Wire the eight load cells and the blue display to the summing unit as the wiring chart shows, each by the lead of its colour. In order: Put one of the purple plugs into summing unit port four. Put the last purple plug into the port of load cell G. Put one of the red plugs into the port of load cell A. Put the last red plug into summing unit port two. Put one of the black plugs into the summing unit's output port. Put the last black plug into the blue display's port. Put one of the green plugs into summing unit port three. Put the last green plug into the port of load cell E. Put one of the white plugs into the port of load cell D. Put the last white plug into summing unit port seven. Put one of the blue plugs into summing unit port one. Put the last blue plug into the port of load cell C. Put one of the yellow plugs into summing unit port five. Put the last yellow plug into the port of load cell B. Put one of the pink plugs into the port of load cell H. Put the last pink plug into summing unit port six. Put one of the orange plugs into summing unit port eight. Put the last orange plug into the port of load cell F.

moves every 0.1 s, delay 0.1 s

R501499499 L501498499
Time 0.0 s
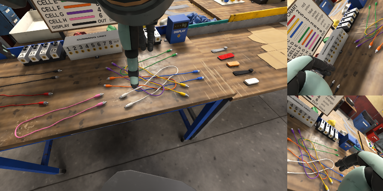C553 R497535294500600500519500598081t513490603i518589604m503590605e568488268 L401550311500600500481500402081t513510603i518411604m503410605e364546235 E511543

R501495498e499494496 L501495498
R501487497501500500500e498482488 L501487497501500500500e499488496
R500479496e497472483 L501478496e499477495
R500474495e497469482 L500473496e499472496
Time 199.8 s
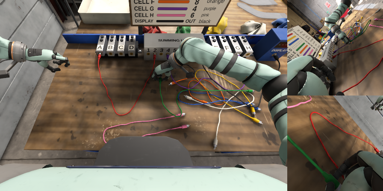C563 R518624332501600501400501501002t518528590i515547592m506538553e600577291 L419597329529595508409530472013t514479590i514442591m505464562e372577252 E500557

R500517497
R501515499t501515491i503485490
R501509499t500505497i501494497
Rt500499500i500501500
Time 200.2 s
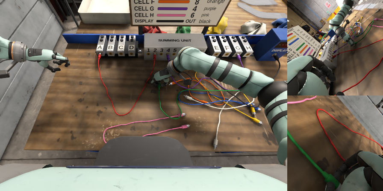C563 R518632330501600500400501501002t518528590i516547592m506538553e599582289 L419597329529595508409530472013t514479590i514442591m505464562e372577252 E500557

hold
Rt500498500i500502500
Rt500498500i500502500
R501499499t499495500i499507499m500500501
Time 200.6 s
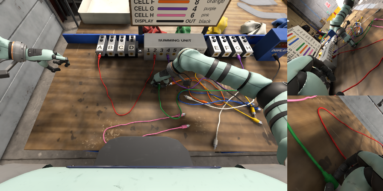C563 R518633330500600500400500501005t518526591i515550592m506538553e599582289 L419597329529595508409530472013t514479590i514442591m505464562e372577252 E500557

Rt497490501i499512499m500499505
Rt497493501i499509499m500500505
Rt497497500i499504500m500500505
R500497499t498501499i500499500m499500506
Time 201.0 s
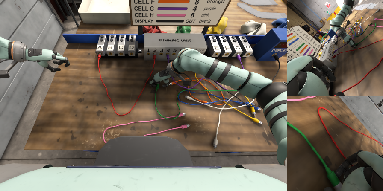C563 R518633330500600500400500501018t516518591i514559592m506537557e599582289 L419597329529595508409530472013t514479590i514442591m505464562e372577252 E500557

R500487499t499505498i501495499m500499504
R501477499t499503500i500498500m500499503
R501470499t500504499i501496499
R501468499t500500501i500501501
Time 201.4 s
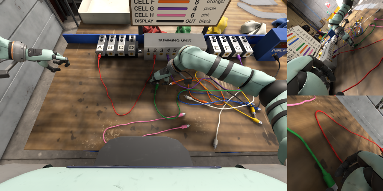C563 R518628330500600500400500501013t514521590i515557591m505536562e600580290 L419597329529595508409530472013t514479590i514442591m505464562e372577252 E500557

R501471499i500501500
R501476499
R500486499
hold
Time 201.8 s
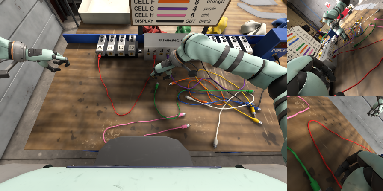C563 R518616330501600500400501501013t514521591i515558591m506536562e602573292 L419597329529595508409530472013t514479590i514442591m505464562e372577252 E500557

R501498499
hold
hold
B500493500
B500480500
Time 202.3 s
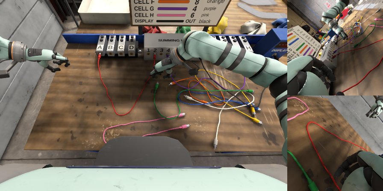C563 R518615330500600500400500501014t514521591i514558591m506536562e602572292 L419597329529595508409530472013t514479590i514442591m505464562e372577252 E500557

B500466500
B500455499
B501446499
B501441499
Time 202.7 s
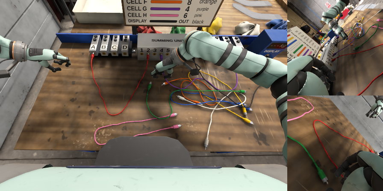C563 R519615330501600500400501501014t514521591i514558591m506536562e605572292 L421598329529595508409530472013t514479590i514442591m505464562e374577252 E500557

B500440499
B500443499
B500449500
B500458500
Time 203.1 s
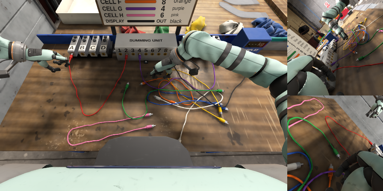C563 R517615330500600500400500501014t514521591i514558591m506536562e601572292 L419597329528596508409530472013t514479590i514442591m505464562e371577252 E500557

B500469499
B500483499
hold
hold
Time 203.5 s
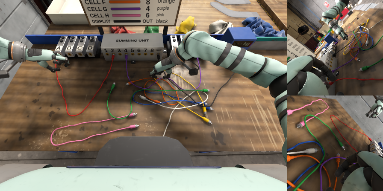C563 R517615330500600500400500501014t514521591i514558591m506536562e599572292 L418597329528596508408529472013t514479590i514442591m505464562e369577252 E500557

hold
hold
hold
hold
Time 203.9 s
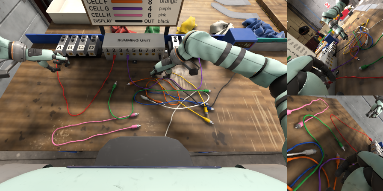C563 R518615330501600500400501501014t514521591i514558591m506536562e603572292 L420598329529595508409530472013t514479590i514442591m505464562e373577252 E500557

hold
hold
hold
hold
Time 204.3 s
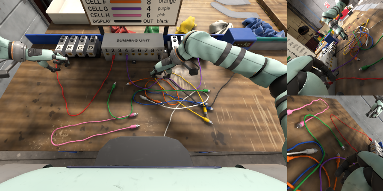C563 R518615330500600500400500501014t514521591i514558591m506536562e602572292 L419597329528595508409530472013t514479590i514442591m505464562e372577252 E500557

R512496499500501502500
R525492498500503503500 L503499499500501501500
R536489497500505505500 L512502499500504502500
R544487498501506506500 L523507500499509504500
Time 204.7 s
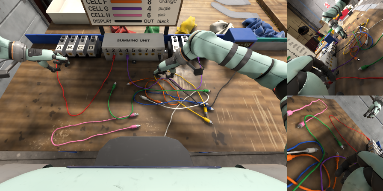C563 R523613330498600500400498503014t514521591i514558591m506536562e606571289 L420598329528596508408529473013t514479590i514442591m505464562e372577252 E500557

R548486498501506507500 L535512502498514507500
R549486498500506507500 L543516503499517510500
R550486499500507506500 L547518503500519510500
R550486498501507506500 L547518502500520510500
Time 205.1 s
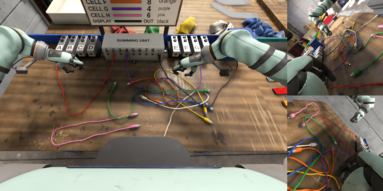C563 R542607329488599502401488512014t514521591i514558591m506536562e620567275 L433604330519598502402519491013t514479590i514442591m505464562e377579264 E500557

R549486497501506507500 L546517502501519510500
R548485497501506507500 L543516501502518509500
R547486498501506506500 L534512500502514507500
R543487498501506506500 L523508500502509505500
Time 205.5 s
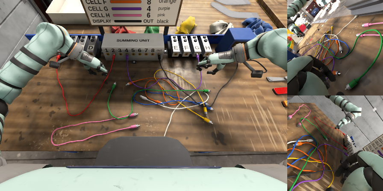C563 R563601329479598506405478522014t514521591i514558591m506536562e629560259 L452612331504600499402505520013t514479590i514442591m505464562e389581280 E500557

R533489498501505504500 L511504500501505502500
R522493498501503502500
R511496499
hold
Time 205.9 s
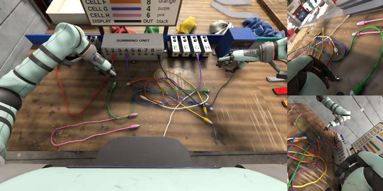C563 R578597328473596509409471528014t514521591i514558591m506536562e632556251 L459615332500600500404500529013t514479590i514442591m505464562e394582285 E500557

R500498499499500500500
hold
hold
hold
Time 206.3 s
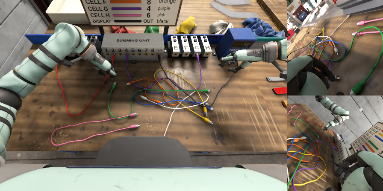C563 R579597328472596508409471529014t514521591i514558591m506536562e632556251 L459615332500600500404500529013t514479590i514442591m505464562e394582284 E500557

hold
R498499498
L498499499
hold
hold
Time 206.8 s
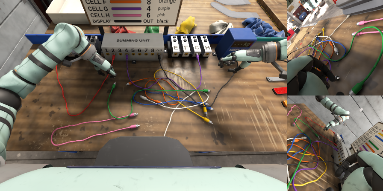C563 R579597328472596508409471529014t514521591i514558591m506536562e632556251 L458615332500600500404500529013t514479590i514442591m505464562e394582284 E500557

hold
L502508495500499500500
L504518492e505516493
L505524492
L505526492501499500500
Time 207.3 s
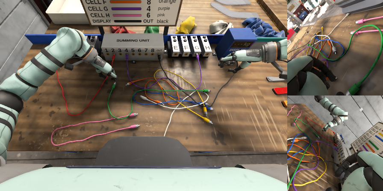C563 R579597328472596508409471529014t514521591i514558591m506536562e632556251 L459619330500600500404500528013t514479590i514442591m505464562e394585283 E500557

L504522494
L502517496
L500514498
L500511499
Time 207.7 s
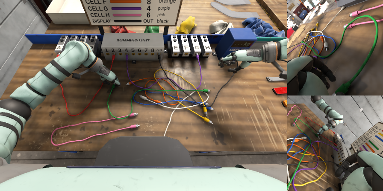C563 R579597328472596508409471529014t514521591i514558591m506536562e632556251 L461629328500600500404500527013t514479590i514442591m505464562e396591279 E500557

L499506499
hold
hold
L500499499t500498500i500503500
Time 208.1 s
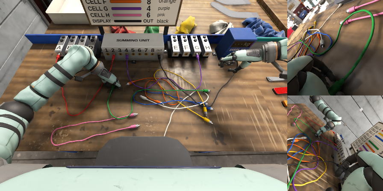C563 R579597328472596508409471529014t514521591i514558591m506536562e632556251 L461633328500600500404500527013t514479590i514442591m505464562e397593278 E500557

Lt500495500i500505500
hold
Li500505500
Li500505500
Lt500499500i500505500
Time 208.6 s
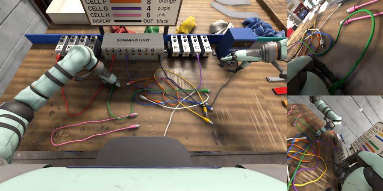C563 R579597328472596508409471529014t514521591i514558591m506536562e632556251 L461633328500600500404500527007t514475590i515447592m505464562e397593278 E500557

Lt500498500i500505500
Lt500501500i500501500
Lt501493497i501507496m500500499
Lt502486492i503513490m500500497
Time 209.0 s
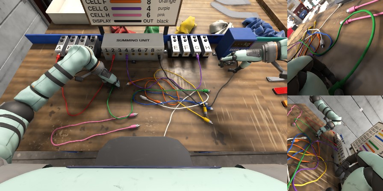C563 R579597328472596508409471529014t514521591i514558591m506536562e632556251 L461633328500600500404500527004t514474591i515451592m505464562e397593278 E500557

Lt503480488i504518486
Lt503482489i504517487m500500497
Lt503480488i504519487m500500497
hold
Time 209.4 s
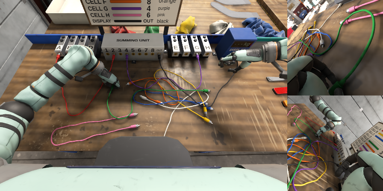C563 R579597328472596508409471529014t514521591i514558591m506536562e632556251 L461633328500600500404500527003t515473590i516452591m506464559e397593278 E500557

Lt502480488m500500497
hold
hold
L499488499m500500498
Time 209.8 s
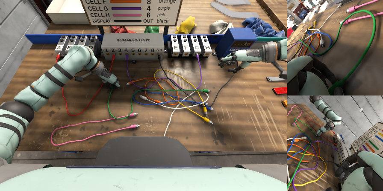C563 R579597328472596508409471529014t514521591i514558591m506536562e632556251 L461633328500600500404500527002t515472590i516452592m506464556e397593278 E500557

L500477500
L503469508500496502500
L507464519500491503500m500499498
R499499499 L513469533501485505500
